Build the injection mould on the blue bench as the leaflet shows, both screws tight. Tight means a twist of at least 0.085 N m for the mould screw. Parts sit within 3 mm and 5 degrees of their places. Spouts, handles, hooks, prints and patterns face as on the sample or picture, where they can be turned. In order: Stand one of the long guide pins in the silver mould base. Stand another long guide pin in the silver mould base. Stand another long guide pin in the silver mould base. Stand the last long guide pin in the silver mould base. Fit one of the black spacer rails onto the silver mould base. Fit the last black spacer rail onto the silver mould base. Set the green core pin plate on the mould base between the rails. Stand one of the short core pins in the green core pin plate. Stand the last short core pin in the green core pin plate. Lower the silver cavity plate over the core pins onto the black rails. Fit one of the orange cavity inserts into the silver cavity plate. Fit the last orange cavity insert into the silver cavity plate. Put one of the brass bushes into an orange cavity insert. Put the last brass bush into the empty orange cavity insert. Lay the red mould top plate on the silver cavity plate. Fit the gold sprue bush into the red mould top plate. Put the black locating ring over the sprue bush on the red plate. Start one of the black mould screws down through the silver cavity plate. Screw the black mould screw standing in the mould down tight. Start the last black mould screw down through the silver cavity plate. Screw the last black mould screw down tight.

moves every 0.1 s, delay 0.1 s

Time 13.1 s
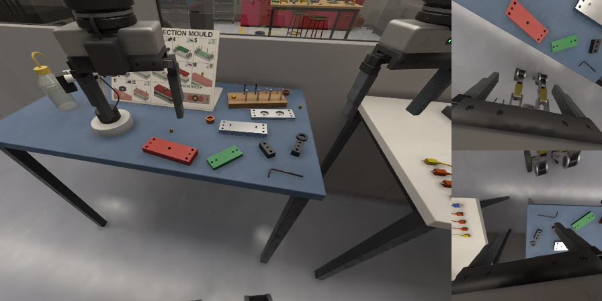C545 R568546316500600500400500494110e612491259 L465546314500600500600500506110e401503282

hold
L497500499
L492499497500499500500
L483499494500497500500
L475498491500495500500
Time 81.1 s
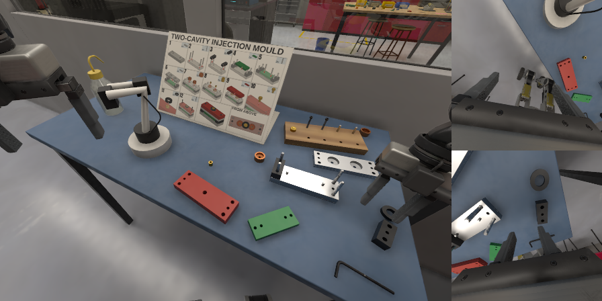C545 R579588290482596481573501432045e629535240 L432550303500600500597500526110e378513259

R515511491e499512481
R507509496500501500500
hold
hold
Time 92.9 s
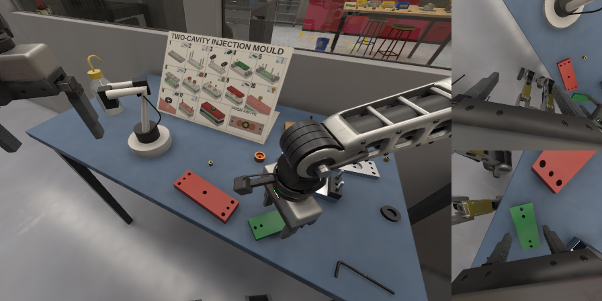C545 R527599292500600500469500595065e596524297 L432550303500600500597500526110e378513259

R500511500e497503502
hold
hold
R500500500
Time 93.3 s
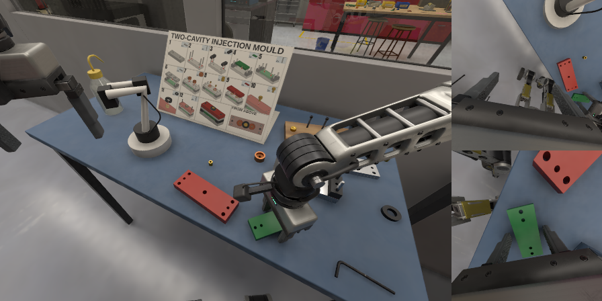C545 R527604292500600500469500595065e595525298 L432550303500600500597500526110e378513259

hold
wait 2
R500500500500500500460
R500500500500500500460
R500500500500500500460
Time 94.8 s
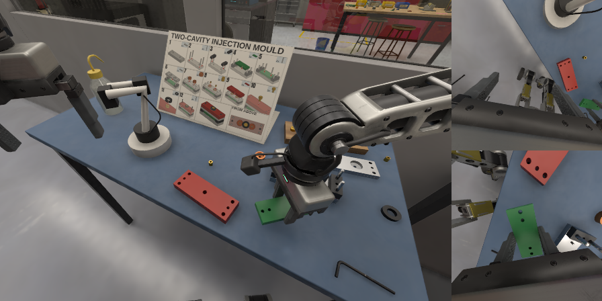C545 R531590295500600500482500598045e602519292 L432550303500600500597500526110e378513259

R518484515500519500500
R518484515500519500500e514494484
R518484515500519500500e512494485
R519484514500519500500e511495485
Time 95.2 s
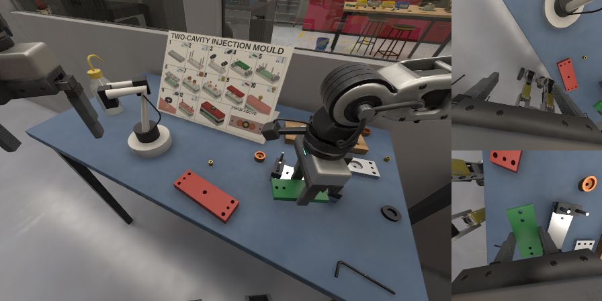C545 R539583301499600500510500599045e609517285 L432550303500600500597500526110e378513259

R518488513500518500500e510499487
R515494512500515500500
R510502509500511500500
R506509504500506499500
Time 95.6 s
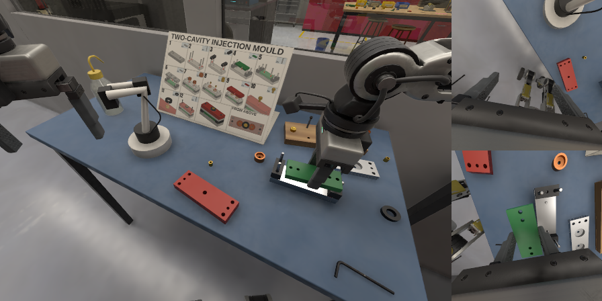C545 R546578307499600500536500593045e613517279 L432550303500600500597500526110e378513259

R502510501
R500505500500500500500
hold
hold
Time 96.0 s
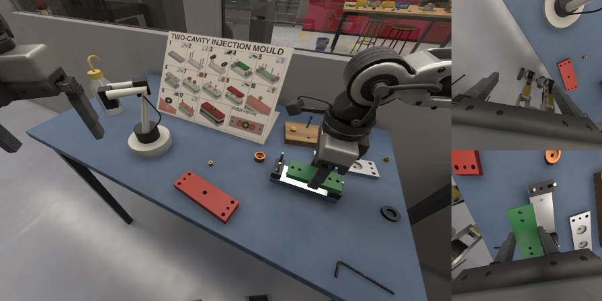C545 R548581308500600500541500591045e614518279 L432550303500600500597500526110e378513259

hold
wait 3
R502500506
R505501514
R509507522
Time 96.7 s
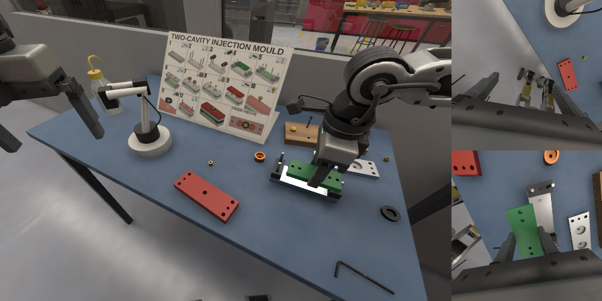C545 R549581309499600500541500591045e614518279 L432550303500600500597500526110e378513259

R511514526
R509522521
R505526513
R502522505
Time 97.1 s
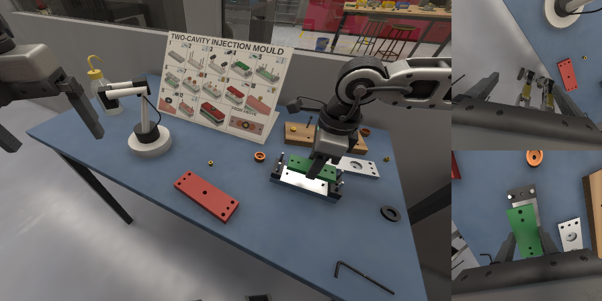C545 R552589318500600499541501591045e613521281 L432550303500600500597500526110e378513259

R500514501501500500500
R500509500
R500507500
R500509500e498499502
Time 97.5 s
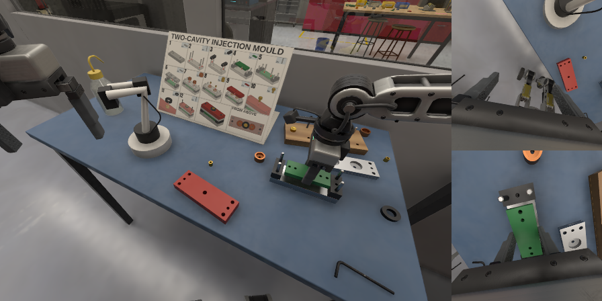C545 R553595319500600500540500591045e613524282 L432550303500600500597500526110e378513259

R500511500
R500510500
R500508500
R500504500
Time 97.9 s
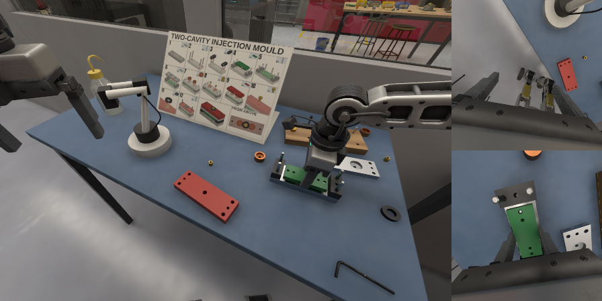C545 R553599319499600500541500591045e612524283 L432550303500600500597500526110e378513259

R500502500
hold
hold
R500502500500500500510
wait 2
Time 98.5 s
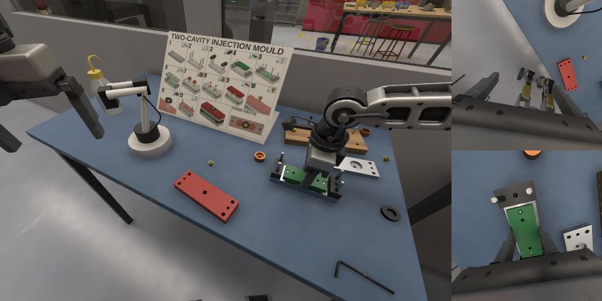C545 R553600319500600500541500591056e612525283 L432550303500600500597500525110e378513259

hold
R500497500
R500490500
R501481501
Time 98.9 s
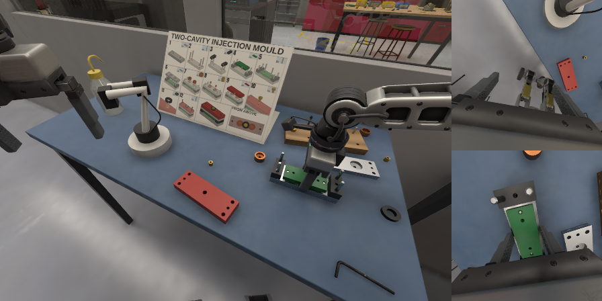C545 R553599319500600500541500591055e612525283 L432550303500600500597500526110e378513259

R504472504
R512471514500501500492
R523477526
R531485535500501500484
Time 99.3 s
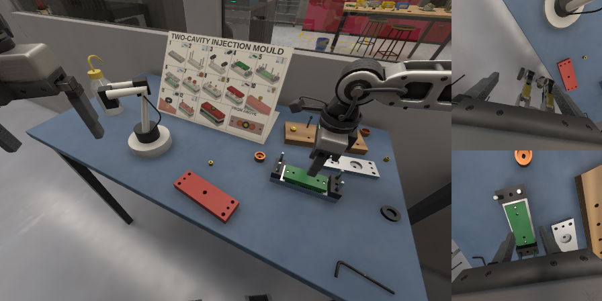C545 R556588324499600500541500591047e613522281 L432550303500600500597500526110e378513259

R534490539
R535493540500501499490
R535494540e493497508
R535495540500501500500e490498512
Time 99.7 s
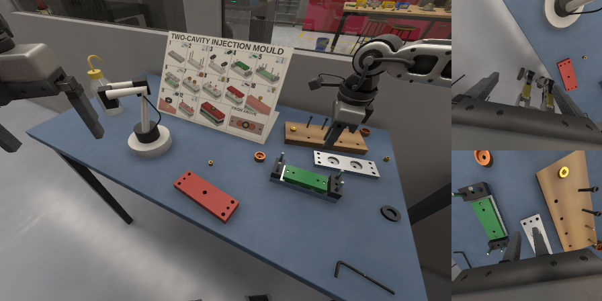C545 R571584340500600500543500590024e613521281 L432550303500600500597500526110e378513259

R535494540500501500500e488499513
R535494540e484500517
R535495539500501499500
R532499536
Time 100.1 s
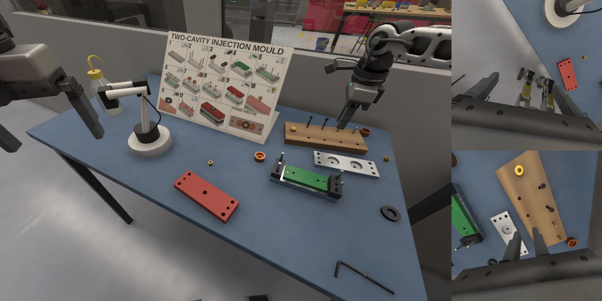C545 R586581357499600499544501590024e608521287 L432550303500600500597500525110e378513259

R527506531501501499500
R519510522
R510512512
R503510505
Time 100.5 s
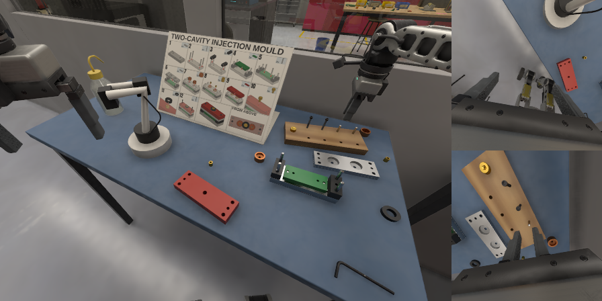C545 R596584368500600500545500589024e598524296 L432551303500600500597500526110e378513259

R501506501
hold
R500500500500501500500
hold
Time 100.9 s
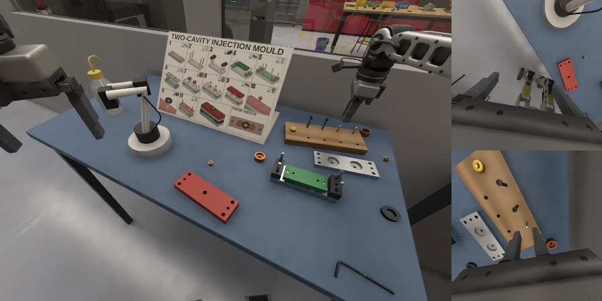C545 R597586369500600500545500589024e597526297 L432551303500600500597500526110e378513259

R499500500
hold
hold
hold
R500505500
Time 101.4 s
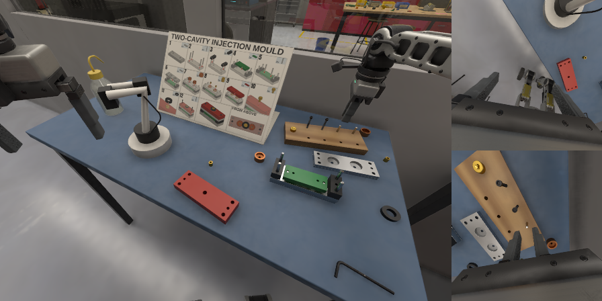C545 R597586369500600500545500589024e597526297 L432551303500600500597500526110e378513259

R499510501
R499515501
R499517500
R500516500
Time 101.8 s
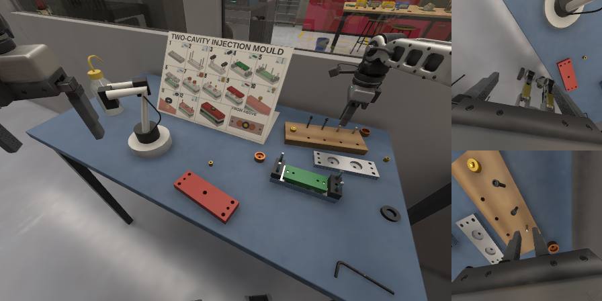C545 R596591369500600500545500589024e596528297 L432551303500600500597500526110e378513259

R500515500
R500511500
R500508500
R501504500
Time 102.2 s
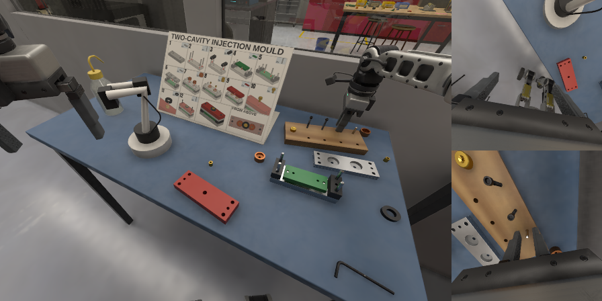C545 R596596369500600500545500589024e596530298 L432551303500600500597500526110e378513259

hold
R500500500
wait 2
R500500500500499500476
hold
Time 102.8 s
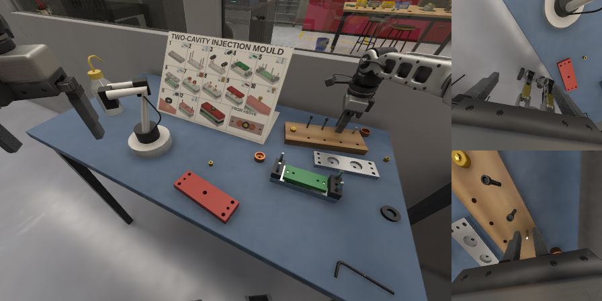C545 R596597369500600500545500589022e596531298 L432551303500600500597500526110e378513259

R500500500500500500500
hold
R500499500
R500493500
R500486500
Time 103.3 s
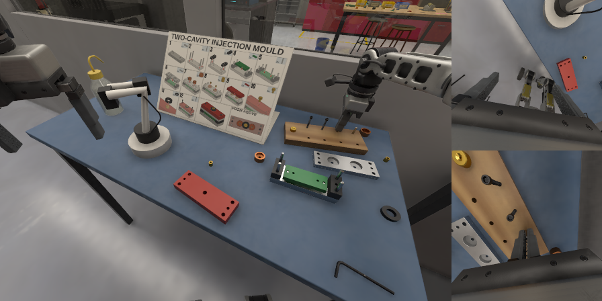C545 R596597369500600500545500589004e596531298 L432551303500600500597500526110e378513259

R500479500
R499475499
R493471493
R485471486
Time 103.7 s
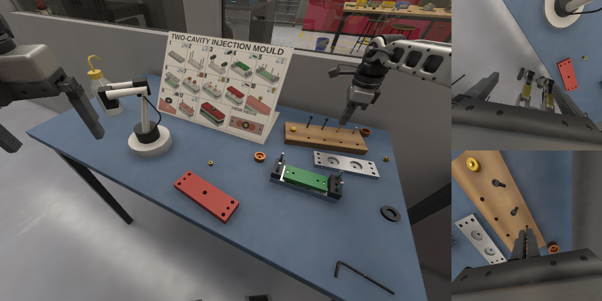C545 R596589369500600500545500589004e597527297 L432551303500600500597500526110e378513259

R475479476
R466491469
R462498465e517491483
R461500464
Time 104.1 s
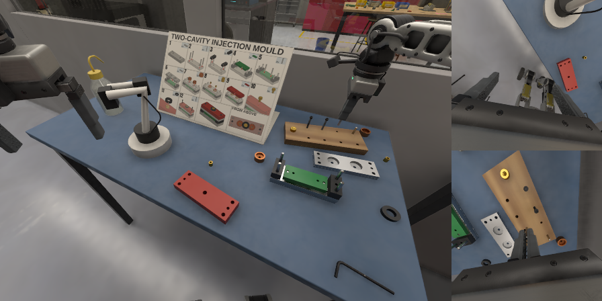C545 R586580360500600501545499589004e605521290 L432551303500600500597500526110e378513259

R460501463
R460502463
R460501464
R460501464
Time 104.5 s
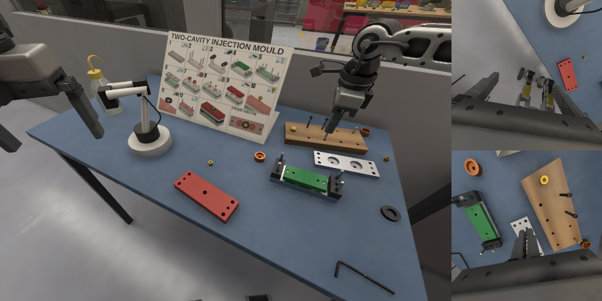C545 R570580344500600501545499589004e610519284 L432550303500600500597500526110e378513259

R461501464
R462503465e496494503
R467508471e495496505
R474513477e494500507
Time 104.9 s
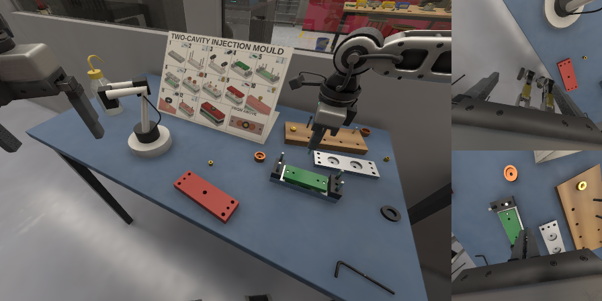C545 R553581329500600500545499589004e609517284 L432550303500600500597500526110e378513259

R485515486e495503506
R494512494
R499507499500500501500
R500503500
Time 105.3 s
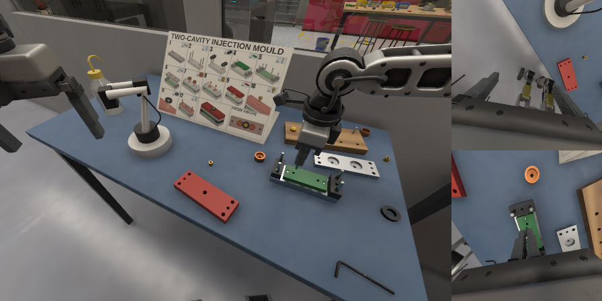C545 R546586322500600500545500589004e607518287 L432550303500600500597500525110e378513259

hold
hold
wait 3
R500504501
R499509502
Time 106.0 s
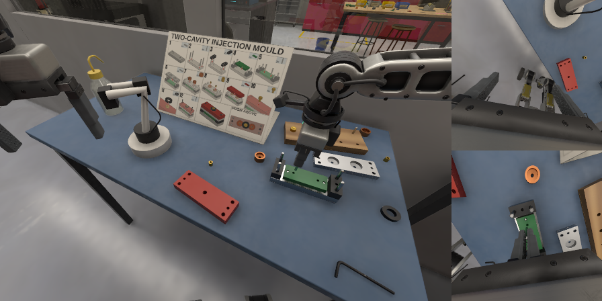C545 R545587322499600500545500589004e607519287 L432550303500600500597500526110e378513259

R499510501500500499500
R500507501
R500507500
R500508500
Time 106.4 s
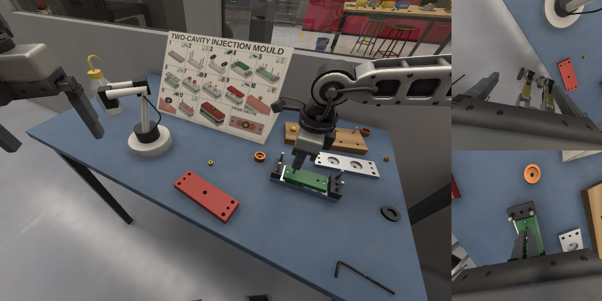C545 R545590323500600500545500589004e607520288 L432550303500600500597500526110e378513259

R500509500
R500508500
R500506500
R500504500
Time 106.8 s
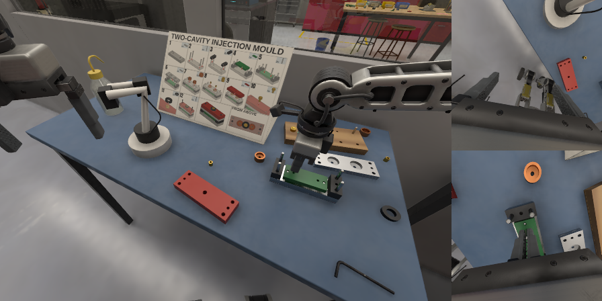C545 R545593323500600500545500589004e606521288 L432550303500600500597500526110e378513259

hold
hold
R500503500500500500514
hold
hold
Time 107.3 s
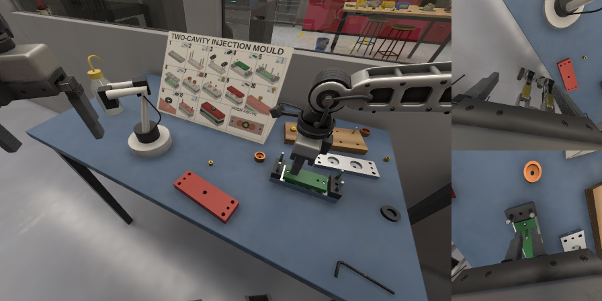C545 R545594323501600500545500589018e606521288 L432550303500600500597500526110e378513259

hold
R500496500
R500489500
R501481501
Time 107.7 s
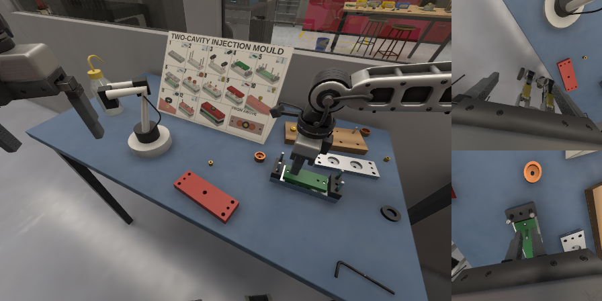C545 R545593323500600500545500589018e606521288 L432550303500600500597500526110e378513259

R502474502
R510473507
R524475516
R536483524500500500503e511496487
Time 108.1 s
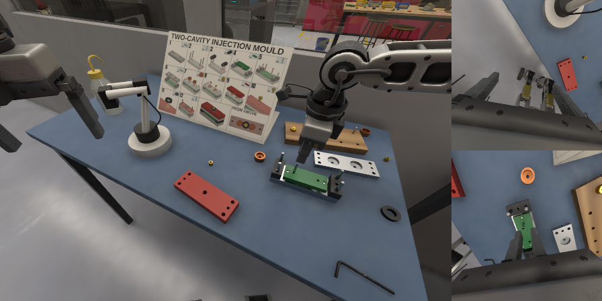C545 R548582325500600500545500589018e608518286 L432550303500600500597500526110e379513259

R542492529
R544499530
R545501530
R545501531500500500500
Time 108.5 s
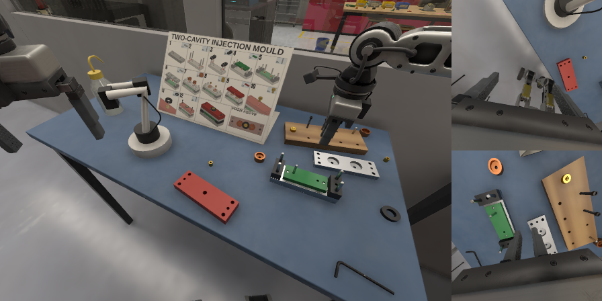C545 R566579337500600500545500589021e612518282 L432551303500600500597500525110e378513259

R544501531
R544501531
R545501531
R545501531
